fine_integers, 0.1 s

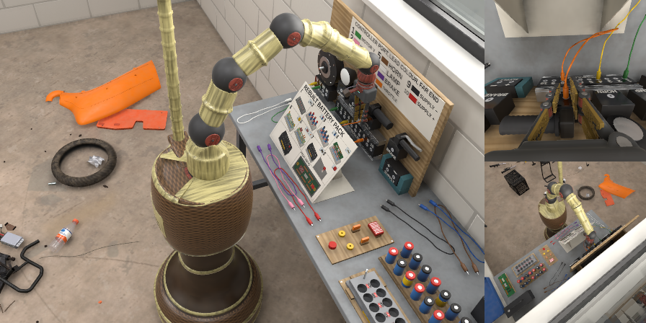R 702 15 185, 10 0 -100, -1 100 0, 22. Base. Camera -317 -1193 1483, 26 64 -72, 93 -37 1
70235,1455,18456,-114,30435,36,2248,0,0,0

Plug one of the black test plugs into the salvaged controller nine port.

68236,1427,20659,-1039,30340,89,2252,-4,-2,-1
